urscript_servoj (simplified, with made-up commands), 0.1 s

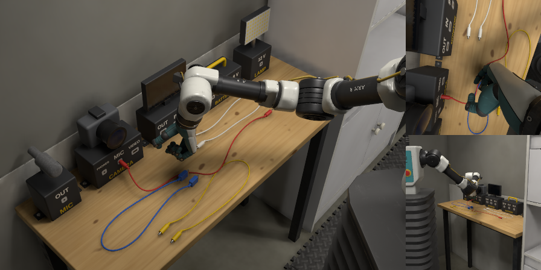R joints 20 42 82 -144 88 -21, 518 -421 102, 77 8 -63, -59 -27 -76, 13, tips 17 27 107, 17 67 108, 7 43 74, -10 40 66, -22 39 60. Torso joints 450. Base. Camera 519 475 1018, -9 -72 -69, -99 12 1
servoj([0.3464, 0.7311, 1.4227, -2.5139, 1.5325, -0.3633])
rq_move(220)
set_thumb([0.017, 0.027, 0.107])
set_index([0.017, 0.067, 0.108])
set_middle([0.007, 0.043, 0.074])
set_ring([-0.010, 0.040, 0.066])
set_little([-0.022, 0.039, 0.060])
set_torso([0.450])
set_base([0.000, 0.000, 0.0000])

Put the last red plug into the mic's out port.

servoj([0.2862, 0.8100, 1.4866, -2.4936, 1.6429, -0.2345])
rq_move(218)
set_little([-0.021, 0.039, 0.060])
set_base([0.000, 0.000, -0.0001])
